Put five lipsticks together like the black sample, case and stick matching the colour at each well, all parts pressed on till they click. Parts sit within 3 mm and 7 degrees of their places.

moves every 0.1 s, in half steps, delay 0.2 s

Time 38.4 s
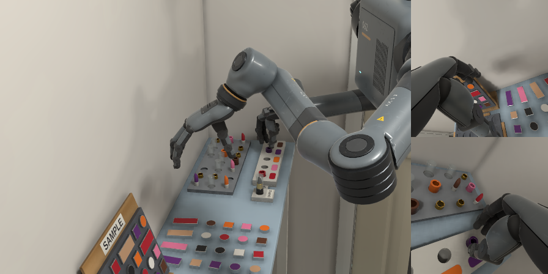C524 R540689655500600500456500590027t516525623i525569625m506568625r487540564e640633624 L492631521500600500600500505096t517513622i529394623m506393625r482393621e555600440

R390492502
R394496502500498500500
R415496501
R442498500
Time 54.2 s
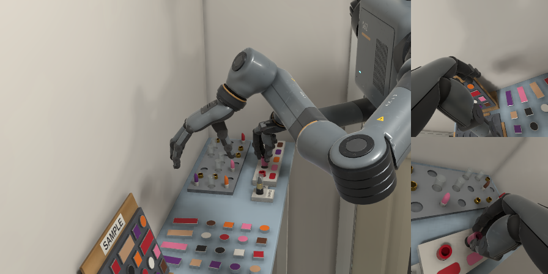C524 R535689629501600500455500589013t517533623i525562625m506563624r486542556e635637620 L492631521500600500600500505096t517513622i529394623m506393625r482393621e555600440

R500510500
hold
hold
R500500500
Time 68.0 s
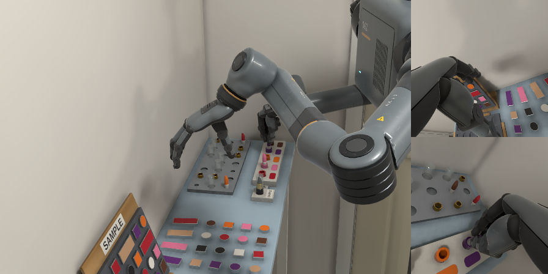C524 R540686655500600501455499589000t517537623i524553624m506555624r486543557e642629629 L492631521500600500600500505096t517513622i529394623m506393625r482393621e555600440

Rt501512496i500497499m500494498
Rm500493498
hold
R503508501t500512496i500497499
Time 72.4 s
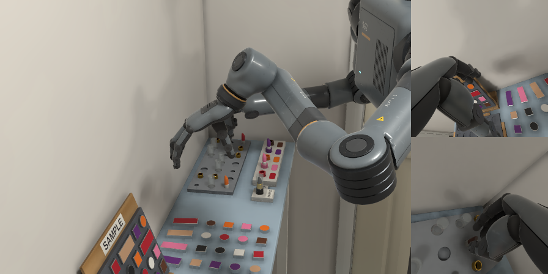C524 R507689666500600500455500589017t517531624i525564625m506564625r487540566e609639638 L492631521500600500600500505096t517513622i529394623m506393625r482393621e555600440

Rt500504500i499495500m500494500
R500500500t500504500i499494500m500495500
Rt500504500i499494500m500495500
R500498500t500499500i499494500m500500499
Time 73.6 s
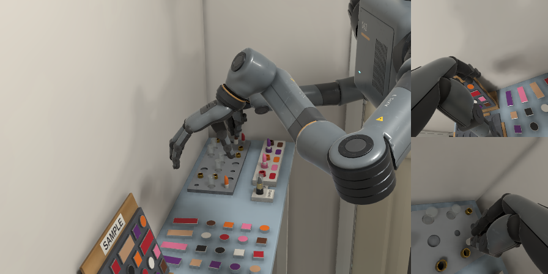C524 R515684666500600500455500589001t518538623i524554624m506556625r487540564e620636638 L492631521500600500600500505096t517513622i529394623m506393625r482393621e555600440

R583494500e578462475
R558498500m500492496r500501497e552470481
R531500501t500509497i500497499m500493497
Rt500507497i500498499m500494497
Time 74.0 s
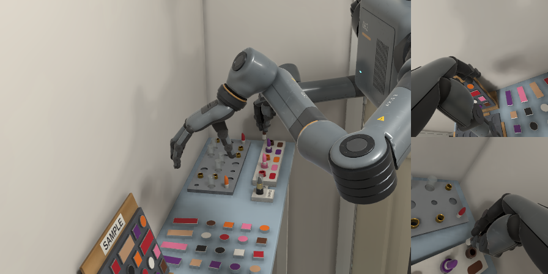C524 R538681667500600500455500589000t517538623i524553624m506556625r487540560e641628633 L492631521500600500600500505096t517513622i529394623m506393625r482393621e555600440

Rr500501499
R498500501
R500500500t500508498r500502499
R501508502
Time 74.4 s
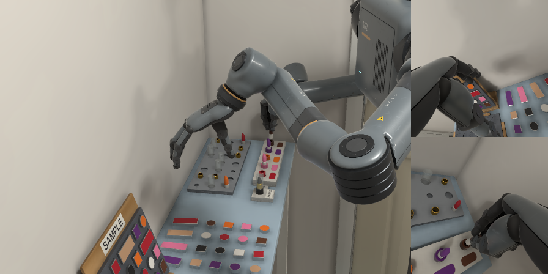C524 R544681667500600500455500589000t517538623i524553624m506556625r487541557e645625632 L492631521500600500600500505096t517513622i529394623m506393625r482393621e555600440

R502516503
R501520502
R500522500
R500528500
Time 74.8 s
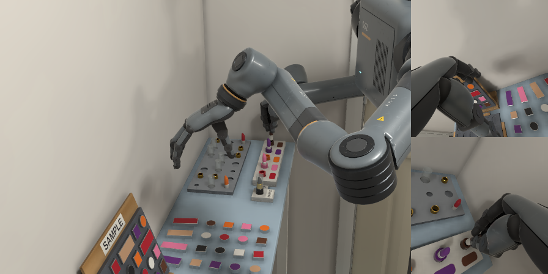C524 R544682668500600500455500589000t517538623i524553624m506556625r486543556e644626632 L492631521500600500600500505096t517513622i529394623m506393625r482393621e555600440

R500530500
R502526499
Rt501510497i500497499
Rt501512496i500496499m500493498
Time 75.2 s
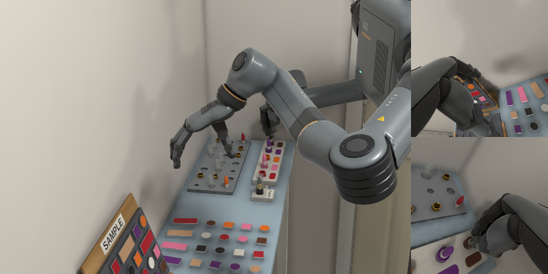C524 R543687668500600500455500589000t517538623i524553624m506556624r486543556e644627631 L492631520500600500600500505096t517513622i529394623m506393625r482393621e555600440

hold
R503518501
R503508501m500493497
R502498499
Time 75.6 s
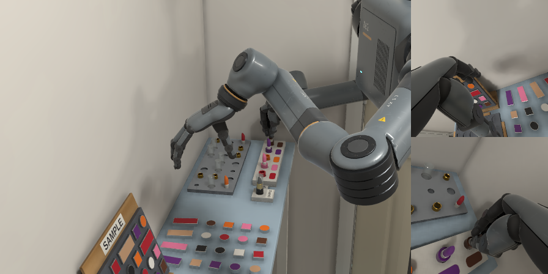C524 R543687668499600501455499589000t518538623i524552624m506556624r486543556e643627631 L492631520499600500600501505096t517513622i529394623m506393625r482393621e555600440

R500490500
R500486500
R502488499t500508498i500497499m500495498
hold
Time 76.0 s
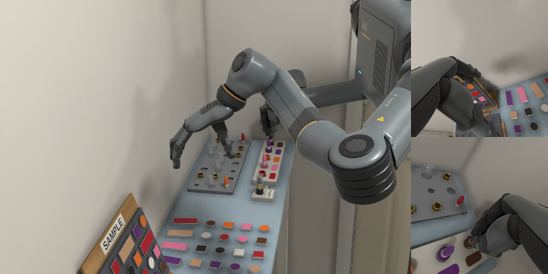C524 R543686668500600500455500589000t518538623i524553624m506556625r486543556e644627631 L492631521500600500600500505096t517513622i529394623m506393625r482393621e555600440

R500498500
Rt500508497
hold
hold
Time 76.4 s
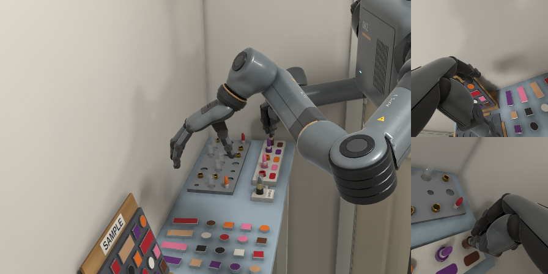C524 R544685668500600500455500589000t518538624i524553624m506556625r486543556e644627631 L492631520499600500600500505096t517513622i529394623m506393625r482393621e555600440

R500506500e499498505
R499514498t500506498i500498499m500496498
R500514500t500502500i500499500m500499500
R500510500t500499500i500501500m500501500
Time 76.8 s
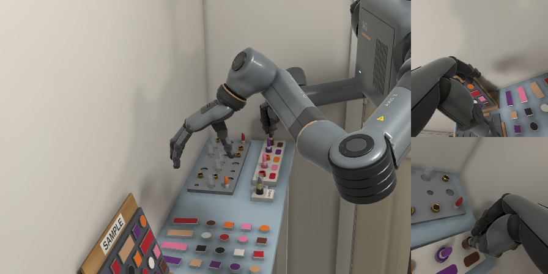C524 R544685668500600500455500589000t518538623i524553624m506556625r486543556e644626632 L492631521500600500600500505096t517513622i529394623m506393625r482393621e555600440

Rt500499500i500502500m500502500
Rt500499500i500503500m500502500
Rt500498500i500503500m500503500
Rt500494500i501507500m500506500r500499502
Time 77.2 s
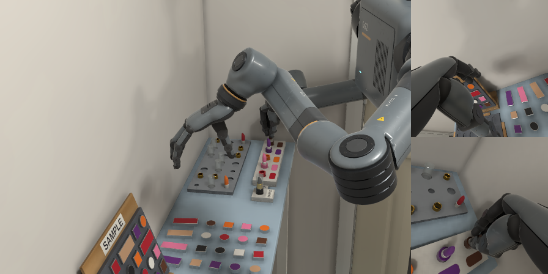C524 R543687668500600500455500589003t518536624i524554624m506557625r486543556e643627631 L492631520500600500600500505096t517513622i529394623m506393625r482393621e555600440

Rt500489499i501511500m500510499r500498505
R502492499t499493500m500507500r500497506
R502466499m500503500r500498507
R497446502r500499505
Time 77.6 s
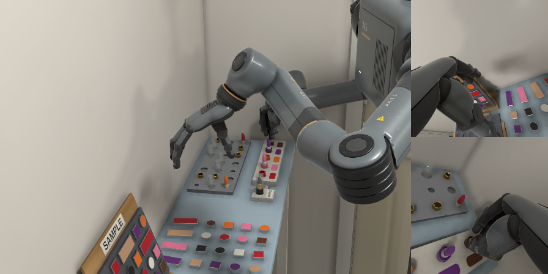C524 R543687668500600500455500589016t518530623i525562624m506564625r487542558e643627631 L492631521500600500600500505096t517513622i529394623m506393625r482393621e555600440

R476458510r500500504
R451484520t500502500i500499501m500498500e454516532
R425508530t500504499i500501500e428528540
R408522538t501508499i500498500m500497499r500500499e411532538
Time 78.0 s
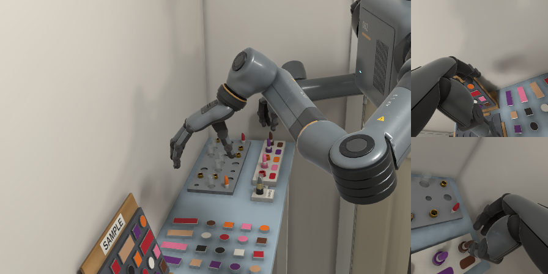C524 R542679668500600500455500589024t517526624i525567624m506567625r487540566e643626633 L492631520499600500600501505096t517513622i529394623m506393625r482393621e555600440

R422526532t500501500i500499500m500499500r500500501e421526528
R445522521t500504499i500497499m500498499r500500499
R473512509t500497500i500499500m500501500r500500501
Rm500501500
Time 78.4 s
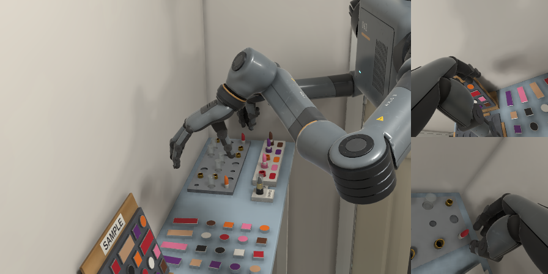C524 R526682674500600499455501589017t517532623i525566624m506565624r487540566e626632640 L492631521500600500600500505096t517513622i529394623m506393625r482393621e555600440

R502500499t500496501
hold
hold
hold
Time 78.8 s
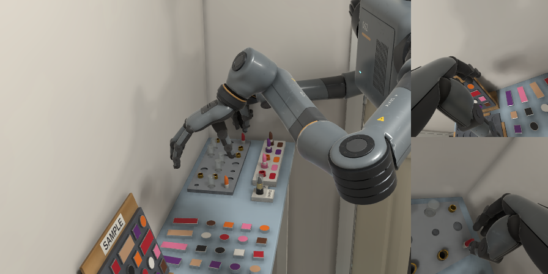C524 R521684676500600500455500589019t517530623i525565624m506565624r487540567e622633641 L492631520500600500600500505096t517513622i529394623m506393625r482393621e555600440

R502520499t500501500
R502536499t500505499i500498500m500499500r500500499
R502530499502500499500t500502500
R499514498t500504500i500496500m500496500
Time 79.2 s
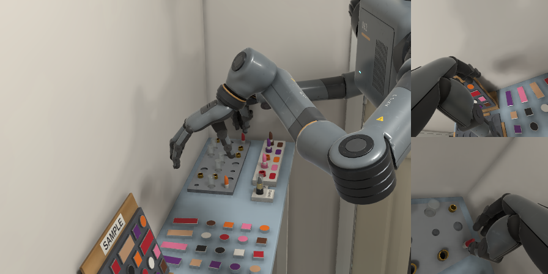C524 R521686676500600500455500589020t517528624i525565624m506565624r487540567e622634641 L492631521500600500600500505096t517513622i529394623m506393625r482393621e555600440

Ri500496500m500496500
Rt500504500i500496500m500496500
Rt500504500i500495500m500496500
R501500502t500504500i500495500m500496500
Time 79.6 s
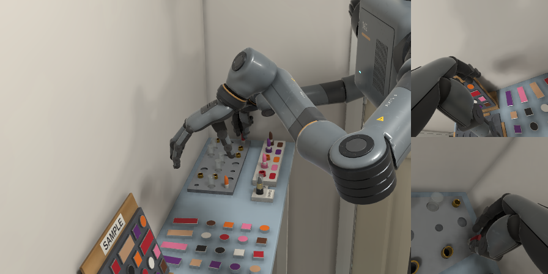C524 R521690676500600500455500589012t517533623i525561625m506562624r487540566e622635640 L492631521500600500600500505096t517513622i529394623m506393625r482393621e555600440

Rt500504500i500495500m500496500
R500488500t500504500i500495500m500496500
R501476495t500502499i500499499m500499499
R504470460t500507497i500498498m500498498r500500499
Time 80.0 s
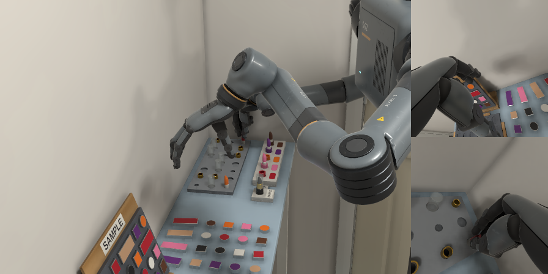C524 R521690676500600500455500589004t517537624i524556625m506558624r487540566e622635640 L492631521500600500600500505096t517513622i529394623m506393625r482393621e555600440

R511468419t501512496i500496498m500496498r500500497e521502481
R514472399t501512496m500495498e522504475
R517480395m500494497r500500497e519508470
R515488396i500495498m500493497r500500497e514512469
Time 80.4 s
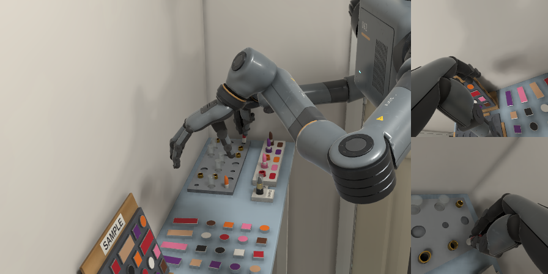C524 R522684668500600500455500589001t517539623i524554624m506557624r487540565e624635638 L492631521500600500600500505096t517513622i529394623m506393625r482393621e555600440

R513492397r500500497e511512468
R513496397r500500497e506514466
R513498397e504514467
R513500397m500493497r500501497e501514467
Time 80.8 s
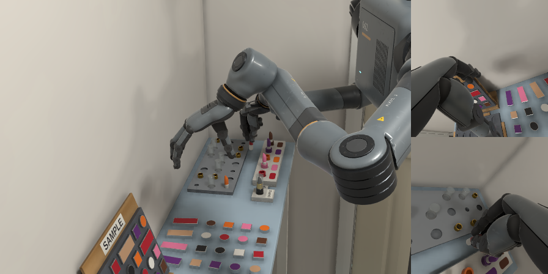C524 R526681645500600501455499589000t517539623i524553624m506557624r487540561e628637631 L492631521500600500600500505096t517513622i529394623m506393625r482393621e555600440

R513502400e499514466
R512504418e497512472
R508504442r500501499e498508480
R503502470
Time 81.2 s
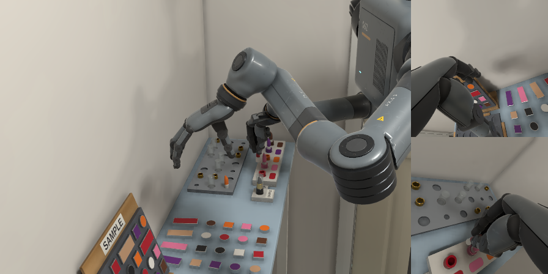C524 R530681623500600501455499589000t517539623i524553624m506557624r487541558e628640624 L492631521500600500600500505096t517513622i529394623m506393625r482393621e555600440

R502502492
hold
R500500500
R500500500
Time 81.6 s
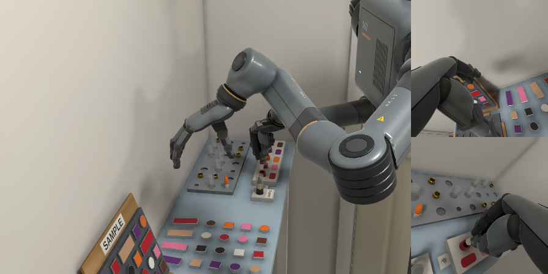C524 R531681615500600501455499590000t517539623i524553624m506557624r487542557e628641621 L492631521500600500600500505096t517513622i529394623m506393625r482393621e555600440

R502506499498500501500
R503514501
R503520501
R501522502
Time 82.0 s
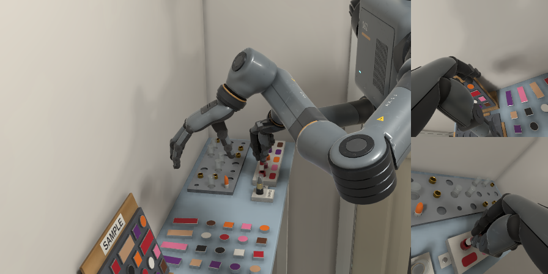C524 R532682615500600500455500589000t517539623i524553624m506557624r487542557e628641621 L492631521500600500600500505096t517513622i529394623m506393625r482393621e555600440

R500528500
R500530500
R502524499
R503522501
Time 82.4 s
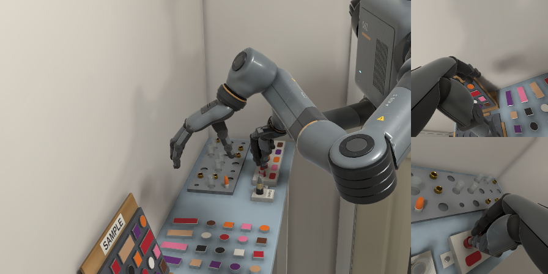C524 R532687615499600500455500590000t517539623i524553623m506557624r487542557e629640621 L492631521500600500600500505096t517513622i529394623m506393625r482393621e555600440

hold
hold
R501506502
R500494500
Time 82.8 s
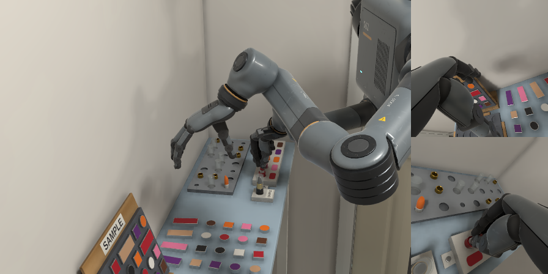C524 R532687615499600500455499589000t518539623i524552623m506557624r487542557e629640621 L492631520499600500600501505096t517513622i529394623m506393625r482393621e555600440

R500488500
R500484500t500509497i500497499m500494498r500501500
R502486499t500506498i500498499m500495498
hold
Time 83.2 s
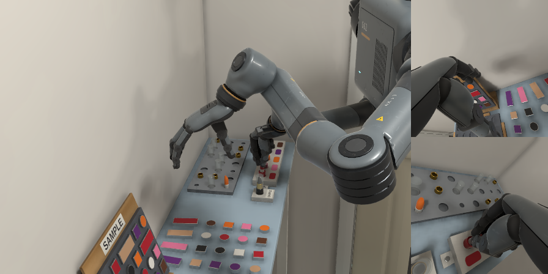C524 R532686615500600500455500589000t518539623i524552623m506558624r487542557e629641620 L492631521500600500600500505096t517513622i529394623m506393625r482393621e555600440

hold
hold
R498508501
R500514500t500505499i500498500m500496499
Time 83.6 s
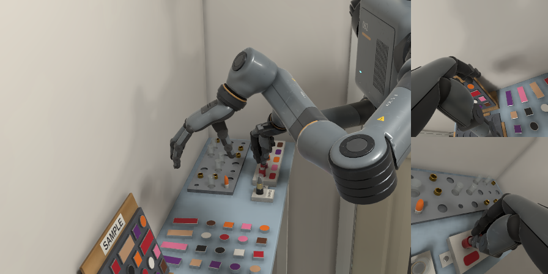C524 R532684615500600500455500589000t517539623i524553623m506558625r486543557e629641620 L492631521500600500600500505096t517513622i529394623m506393625r482393621e555600440

R500514500t500502500i500499500m500499500
R499510498t500499500i500501500m500501500
Re497500506
Rt500498500i500503500m500502500
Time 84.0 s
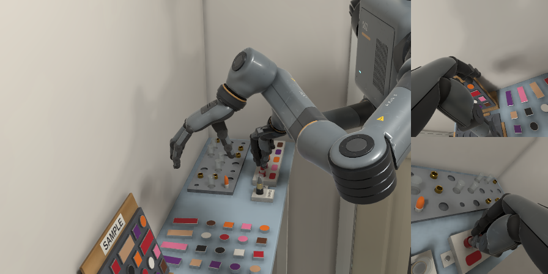C524 R532687615500600500455500589000t517538623i524553624m506558625r486543557e629641620 L492631521500600500600500505096t517513622i529394623m506393625r482393621e555600440

Rt500497500i500503500m500503500
Rt500494500i501508500m500506500r500499501
Rt500491500i501511501m500508500r500499505
R502492499m500505500r500497506
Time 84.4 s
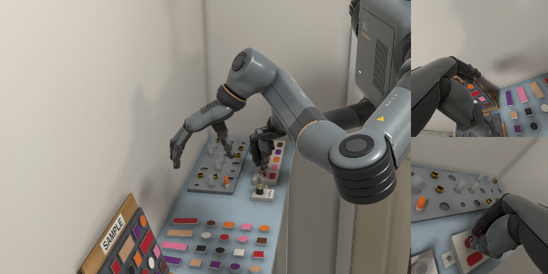C524 R531687615500600500455500589007t517535623i524556624m506561625r486543557e628641621 L492631521500600500600500505096t517513622i529394623m506393625r482393621e555600440

R500468500t499495500r500498506
R497450499i500502500r500499505
R480456493
R460476484t500501500r500500502
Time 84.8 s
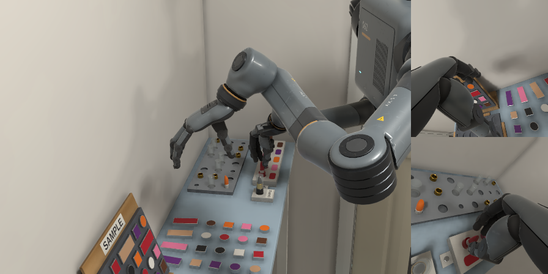C524 R532683615500600500455500589023t517527623i525566624m506567625r487540564e629641621 L492631521500600500600500505096t517513622i529394623m506393625r482393621e555600440

R438498474t500505499i500498500m500498499
R422512467t500501500i500499500m500498500r500500501e416528484
R415520466t500502500m500498500e411524483
R419524469t501506499i500498499m500497499r500501498e416516480
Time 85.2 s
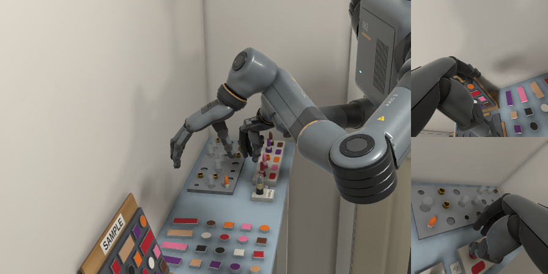C524 R522679610500600500455500590020t517529623i525566624m506566624r487540566e619645618 L492631521499600500600501505096t517513622i529394623m506393625r482393621e555600440

R435522473t501500500i500499500m500499500r500501500e435508485
R456516480t500498501i500500501m500501501r500500501e453502500
R479508492i500501501e476500507
Rm500501500
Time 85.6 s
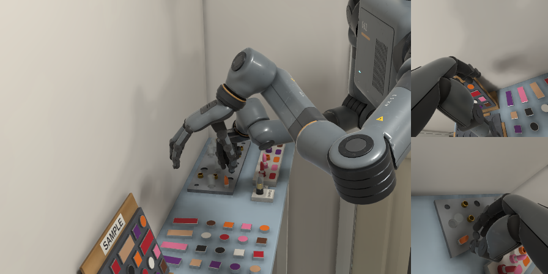C524 R506684604500600500456500590016t517532623i525564624m506564624r487541566e602648613 L492631521500600500600500505096t517513622i529394623m506393625r482393621e555600440

R502500499t500499500
R502500499
R500504500t500502500i500497500m500497500
R500520500t500504499m500498499r500500499
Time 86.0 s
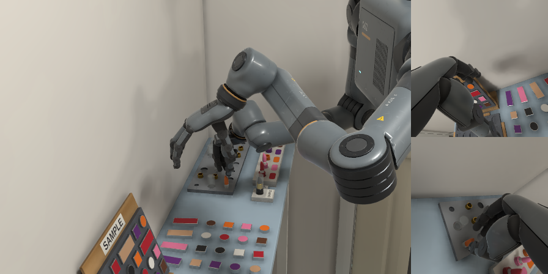C524 R505685603500600500456500590020t517529624i525565625m506565625r487540567e599648614 L492631521500600500600500505096t517513622i529394623m506393625r482393621e555600440

R502536499t500502500m500498500
R502530499t500504500i499494500m500496500
hold
R500502500t500504500i499494499m500495500r500500501
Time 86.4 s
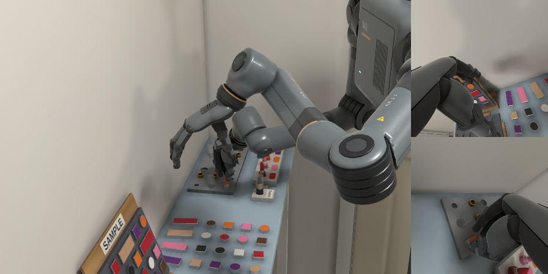C524 R505690603500600500456500590015t517531623i525562625m506563624r487540566e599648614 L492631521500600500600500505096t517513622i529394623m506393625r482393621e555600440

Rt500504500i499493499m500495500
Rt500504500m500495500
Rt500502500m500495500
Rt500503499i500500499m500499499r500500499
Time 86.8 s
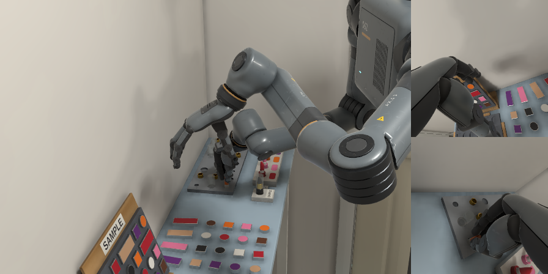C524 R505690603500600500455500590004t517536624i524554625m506557625r487540567e600648614 L492631521500600500600500505096t517513622i529394623m506393625r482393621e555600440

R500490500t501509497i500498499m500498498r500500497
R506478506t501512496i500497499m500497498
R529472534t500508497i500497499r500500497
R557474561t500507498i500496499m500495498r500500497
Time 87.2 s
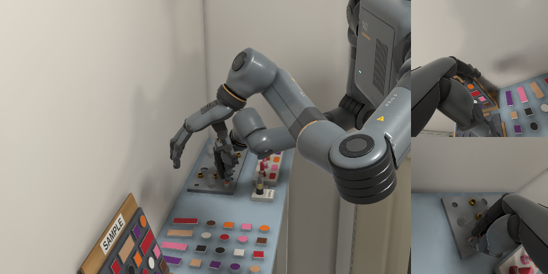C524 R505689603500600500455500590001t517537623i524553624m506556624r487540565e600648614 L492631521500600500600500505096t517513622i529394623m506393625r482393621e555600440

R571476577t500508497m500494497r500500497e579480547
R573478580t501509497i500495498r500500497
R572482578t501511497m500493497r500500497
R571486577t501511496
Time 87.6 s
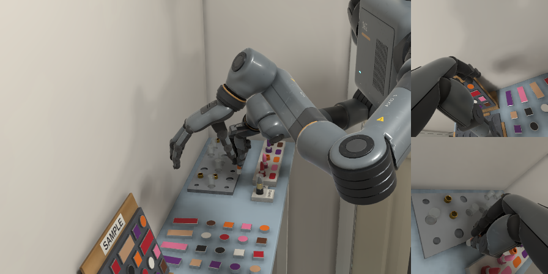C524 R516683616500600500455500589000t517538623i524553624m506556624r487540561e611646620 L492631521500600500600500505096t517513622i529394623m506393625r482393621e555600440

R570490575r500501497
R567496574e578450526
R554502561
R539506542r500501499
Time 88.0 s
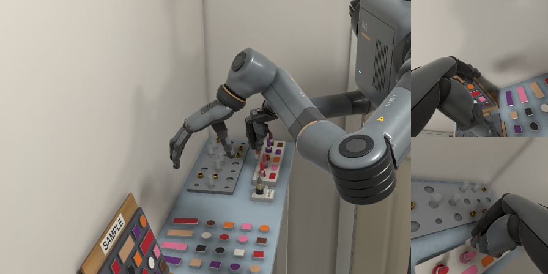C524 R531680633500600499455500589000t517538623i524552624m506556625r487541558e629638628 L492631521500600500600500505096t517513622i529394623m506393625r482393621e555600440

R519504521
R506502506502500499500
hold
hold
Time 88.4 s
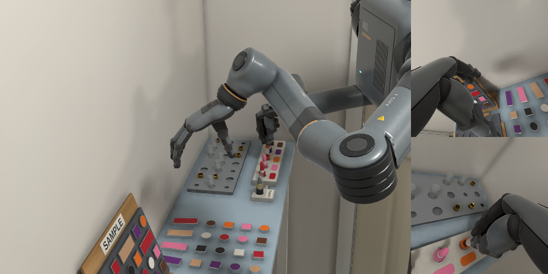C524 R538681641500600500455500589000t517538623i524552624m506556625r487542557e639631630 L492631521500600500600500505096t517513622i529394623m506393625r482393621e555600440

R498508501
R498516501
R498522501
R499524498
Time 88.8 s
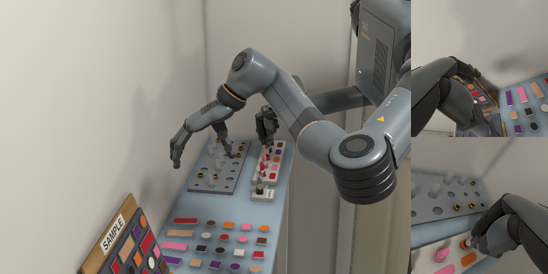C524 R538682641500600500455500589000t517538623i524552624m506556625r487542557e639631630 L492631521500600500600500505096t517513622i529394623m506393625r482393621e555600440

R500528500
R501528502
R503524501
R503522501
